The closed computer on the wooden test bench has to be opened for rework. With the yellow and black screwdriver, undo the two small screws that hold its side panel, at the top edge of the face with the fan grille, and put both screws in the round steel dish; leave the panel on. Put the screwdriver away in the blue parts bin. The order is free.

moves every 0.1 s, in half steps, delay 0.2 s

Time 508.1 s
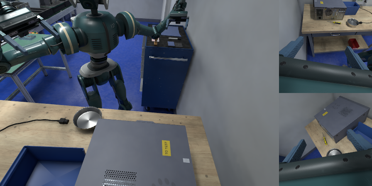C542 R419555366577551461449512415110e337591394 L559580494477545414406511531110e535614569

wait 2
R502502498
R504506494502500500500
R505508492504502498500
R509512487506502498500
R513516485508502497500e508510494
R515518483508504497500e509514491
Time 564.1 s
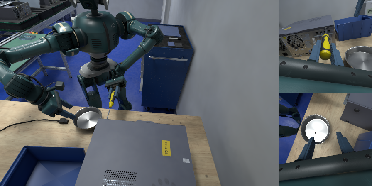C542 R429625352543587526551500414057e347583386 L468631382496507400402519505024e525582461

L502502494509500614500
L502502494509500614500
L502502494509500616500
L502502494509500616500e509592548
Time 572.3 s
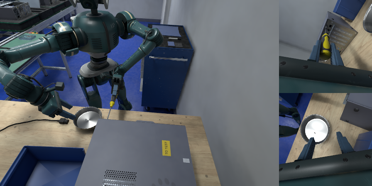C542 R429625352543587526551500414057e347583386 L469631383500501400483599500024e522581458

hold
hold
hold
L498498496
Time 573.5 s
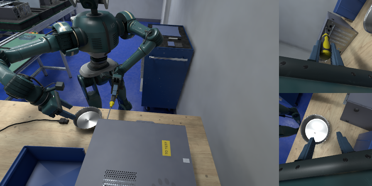C542 R429625352543587526551500414057e347583386 L469631382500501400483599500024e521581458

hold
hold
Le486486493
L498500494e463460482
Le444442477
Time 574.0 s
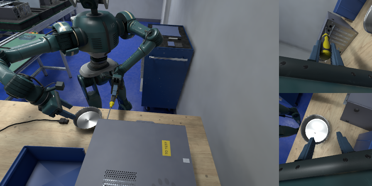C542 R429625352543587526551500414057e347583386 L469631382500500400483599500024e520580458

L498498494e436442478
Le433446482
L498500494e427450485
L498500494500502506500e433464488
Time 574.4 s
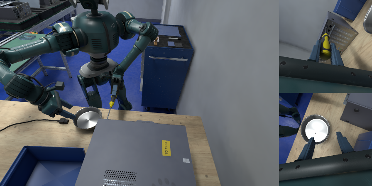C542 R429625352543587526551500414057e347583386 L469631382501500400483599500024e507568453

L498498494503502542500e500494502
L498498494505502584500
L500498494507502608500
L500498494507502614500
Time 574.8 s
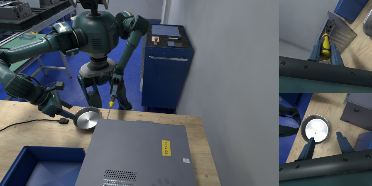C542 R429625352543587526551500414057e347583386 L468631382501502400462592502024e507566453

L500498494507500616500
L502498494507500616500e573570537
L502498494507500614500
L502498494507500614500
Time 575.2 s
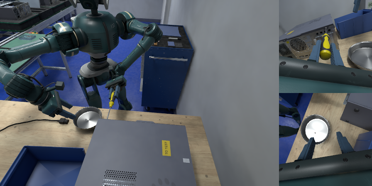C542 R429625352543587526551500414057e347583386 L468631382496507400405531506024e525580461

L502500494507500616500e541588543
L502498494507500616500
L502498494509498616500
L502498494509498616500e509594546
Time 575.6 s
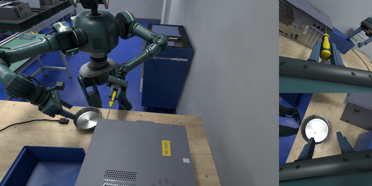C542 R429625352543587526551500414057e347583386 L468630382489507401416447506024e535599471

L504500494507500616500
L504500494507500616500e487594545
L502500494509498616500
L502500494509498616500
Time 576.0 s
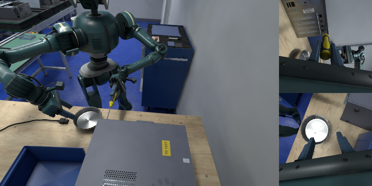C542 R429625352543587526551500414057e347583386 L467630382484501401488401501024e535620482

L504502494509500616500
L504502494509500614500e444578538
L502502496509500616500
L500502496509500616500
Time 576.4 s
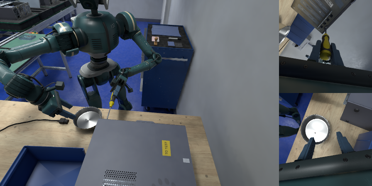C542 R429625352543587526551500414057e347583386 L468629382486495401568427495024e525640492

L500502496509500616500
L500500496509500616500e413552524
L500500496509502616500
L500502496509502616500
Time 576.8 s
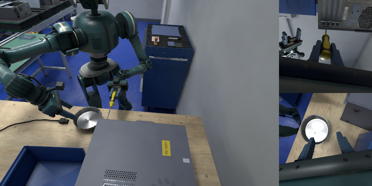C542 R429625352543587526551500414057e347583386 L468629382494492401598517492024e507655499

L500502496508500618500e407528514
L500500496509500616500e440512504
L500500496509500616500e480500493
L500500496507500616500e491498491
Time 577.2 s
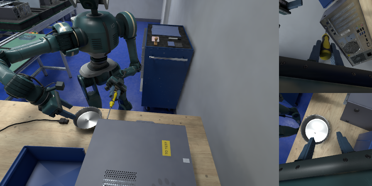C542 R429625352543587526551500414057e347583386 L468629382499494400559581495024e490661503

L500500496505500616500e493498490
L500498496507500614500e499498490
L500498504505500576500e502500498
L501498512500498530500
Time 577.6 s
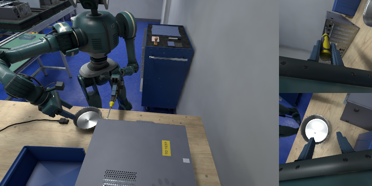C542 R429625352543587526551500414057e347583386 L468630382500501400476597501024e489660501

L501498514
hold
hold
hold
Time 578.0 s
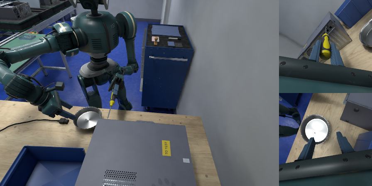C542 R429625352543587526551500414057e347583386 L468629384501502400454589502024e488661503

L502498500499502452500e548488491
L504498500496502404500
L504500500495500388500e589470478
L500498500493500386500
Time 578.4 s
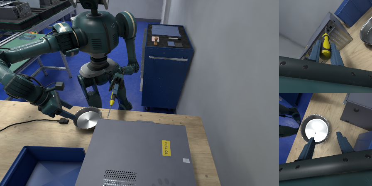C542 R429625352543587526551500414057e347583386 L468629384500501400478597501024e497659502

L502498500493500386500
L502500500493500388500e576452473
L500500498493500388500
L500498498493500386500
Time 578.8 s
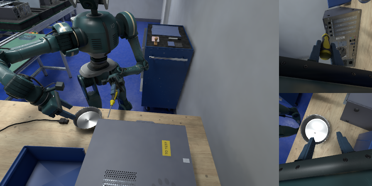C542 R429625352543587526551500414057e347583386 L468629384499495400560580496024e515650496

L500498500493500386500e562434468
L500498500493500388500
L500500500493498388500e548426465
L498500500493498386500
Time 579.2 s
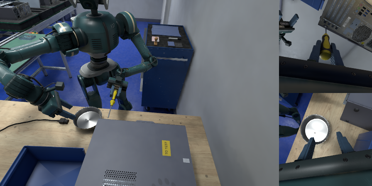C542 R429625352543587526551500414057e347583386 L468629384493492401600504493024e528636489

L498498500493500386500
L498498500493500388500e528414460
L498500500493498386500
L498500498493498386500e507408455
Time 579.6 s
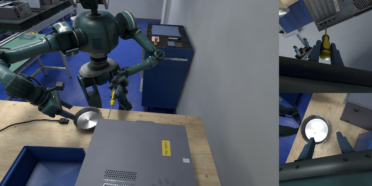C542 R429625352543587526551500414057e347583386 L468629385488495401567426496024e536618481

L498500498493500388500
L498500500493500386500e489404457
L496502500493498386500
L498502500493498388500e467408454
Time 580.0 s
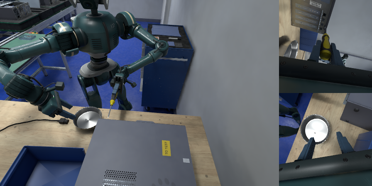C542 R429625352543587526551500414057e347583386 L468630384486501401486401502024e536598472

L498500500493500386500
L498500500493500386500
L500502500491498386500e452442469
L500502500491498386500e471474482
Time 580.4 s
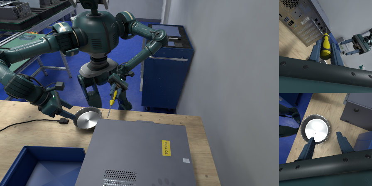C542 R429625352543587526551500414057e347583386 L468630385489506401415448507024e527578463

L500502500493498388500e483492489
L500500500493498388500e492502493
L500502500493500386500e496514494
L502502500493500386500e498516496
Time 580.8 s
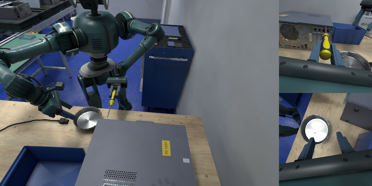C542 R429625352543587526551500414057e347583386 L468631385495507400406532507024e522575459

L502500500491500386500e498516496
L500500500491500394500e498518496
L500500500496500434500e502514500
L500500502498500476500
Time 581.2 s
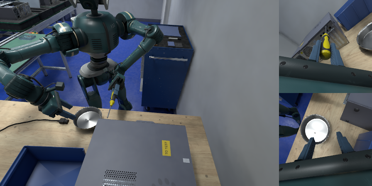C542 R429625352543587526551500414057e347583386 L469631385500503400463593503024e521578458

hold
hold
L500500496500498500500
L499498492
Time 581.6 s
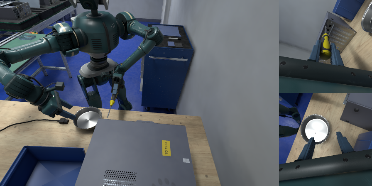C542 R429625352543587526551500414057e347583386 L469631385500501400483598501024e521579459

L499498492
L500500494
L500500494
L498500494
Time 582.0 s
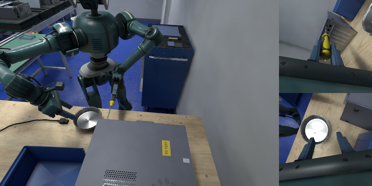C542 R429625352543587526551500414057e347583386 L469631383501501400483599501024e521579458

L498500494
L500500494
hold
hold
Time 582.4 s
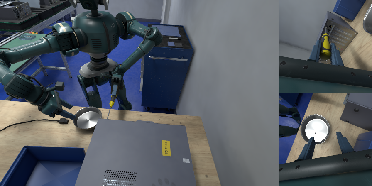C542 R429625352543587526551500414057e347583386 L468631383501501400483598501024e520580458

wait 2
Le477474489
L498500494e451448479
Le436440478
L498500494e435444482
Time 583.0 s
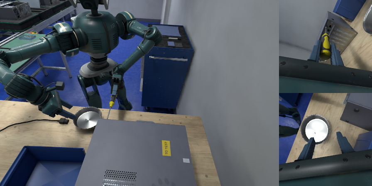C542 R429625352543587526551500414057e347583386 L468631383501501400483598501024e515574455

Le429448484
L498500494e423454487
L498500494501502522500e474480498
L500500494506502566500
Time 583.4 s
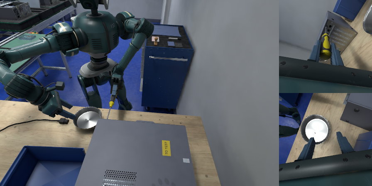C542 R429625352543587526551500414057e347583386 L469631383502501400483599501024e500563452

L502500494506502598500
L502500494507502610500
L499498492509502614500
L499498492509502616500e579566537
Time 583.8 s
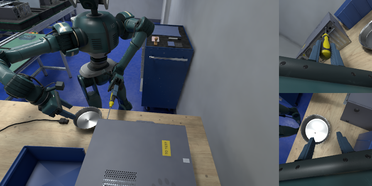C542 R429625352543587526551500414057e347583386 L468631383499505400435576504024e514570456

L499500492507500616500e567576538
Re500502498 L499500492507500616500e559582540
L501498492509500616500e549588545
L501498492509502616500e539590548
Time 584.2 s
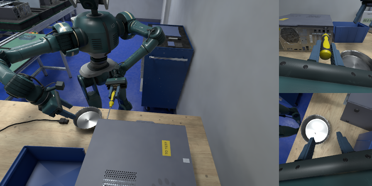C542 R429625352543587526551500414057e347584386 L468631383493507401400498507024e530587465

L501500492507500614500e527592546
L501500492507500614500e513594545
L502500494509500616500e503594546
L502500494509500616500
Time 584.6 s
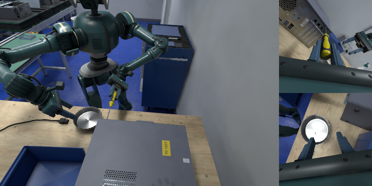C542 R429625352543587526551500414057e347583386 L467630383487504401438422505024e536607475

L502500494509500616500
L502500494509500616500e469590542
L502500494509500614500
L502502494509500616500
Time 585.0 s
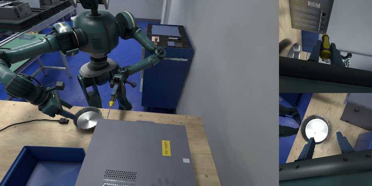C542 R429625352543587526551500414057e347583386 L467630383485498401521402499024e532628486

L502502494509500616500e438580536
L502502494509500616500
L502502494509500616500
L500502494509500616500e416556527
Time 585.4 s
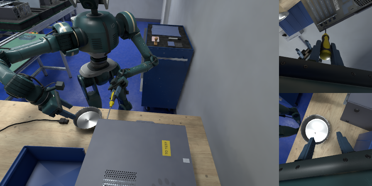C542 R429625352543587526551500414057e347584386 L468629382489492401588454494024e519647495

L500502494509500616500
L500502494509502616500
L500502494507502616500
L498502496507500616500e418522509
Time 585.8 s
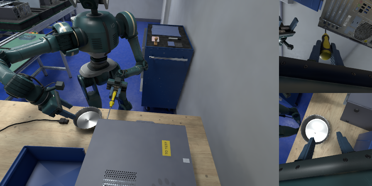C542 R429625352543587526551500414057e347583386 L468629382496493400592538494024e500658501

L498502494507500616500e460508499
L500500494507502616500e487500491
L500500494507502616500e499496488
L500500494507500616500e499496488
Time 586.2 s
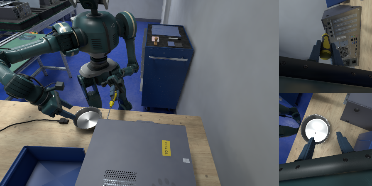C542 R429625352543587526551500414057e347584386 L468630382501499400519598499024e489661502

L498500498506500598500e492500495
L501498508503500554500
L501498514
hold
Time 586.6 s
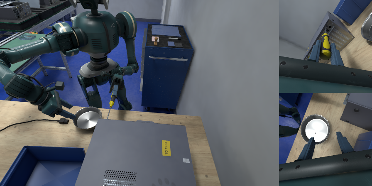C542 R429625352543587526551500414057e347584386 L468630382500504400456590504024e488661502

hold
L500500500
hold
L500500502499500482500e516496499
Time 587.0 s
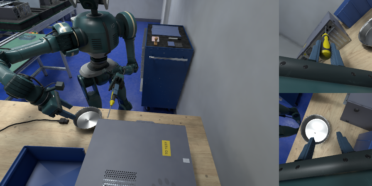C542 R429625352543587526551500414057e347584386 L468629384500504400453588504024e488661503

L500498500496500438500
L502498500494500400500e573480485
L502500500493500388500
L502498500493500386500e583468479
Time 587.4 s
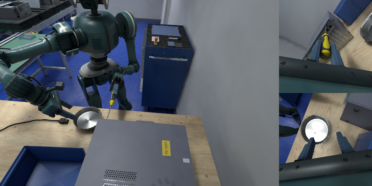C542 R429625352543587526551500414057e347583386 L468629384501502400483599502024e497659502

L500498500493500386500
L502498500493500386500e576452473
L500498500493500388500
L500498500493500388500e568440470
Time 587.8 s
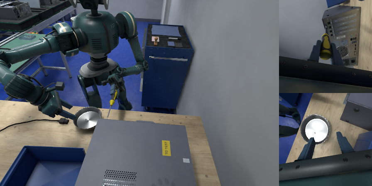C542 R429625352543587526551500414057e347583386 L468629384499495400566575496024e514650497

L500498500493500388500
L500498498493500386500
L498500500493500386500e552426463
L498500500493500388500
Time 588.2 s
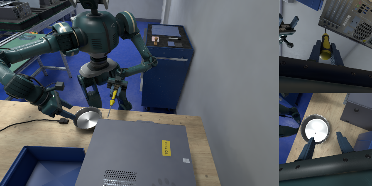C542 R429625352543587526551500414057e347583386 L468629385493492401600498493024e528637490

L500498500493500386500
L498498500493498386500e528412460
L498500500491498386500
L498500498493500388500e509408457
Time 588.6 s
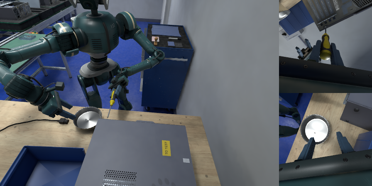C542 R429625352543587526551500414057e347583386 L468629385487495401562421496024e536619482

L498502500493500388500
L498500500493500386500e489402455
L498500500493500386500
L498502500493498386500e465406452
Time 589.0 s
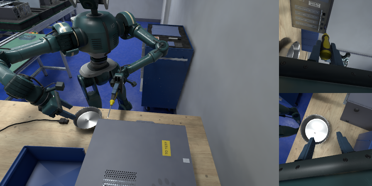C542 R429625352543587526551500414057e347583386 L468630385485501401480402502024e536598472

L498502500491498386500
L498500498493500386500
L500502500493498388500e450436467
L502502500491498388500e460464476
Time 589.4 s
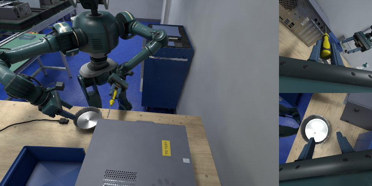C542 R429625352543587526551500414057e347583386 L468630385489506401411454507024e527578463

L502502500493500386500e479492487
L502500500493498386500e487506491
L502500502491498386500e500520496
L500500502493500386500e502524498
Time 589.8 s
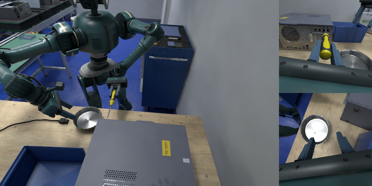C542 R429625352543587526551500414057e347583386 L468631385496508400408539507024e521574459

L502500500493500386500e498516496
L502500500494500404500e500516498
L500500500497500448500
hold
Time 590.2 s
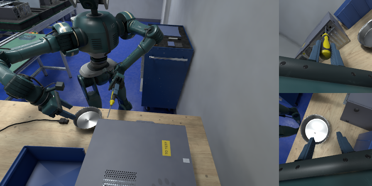C542 R429625352543587526551500414057e347584386 L469631385500503400469595503024e521578458

hold
L500500500500500500500
L500500498
L500500496500500498500
L498500494
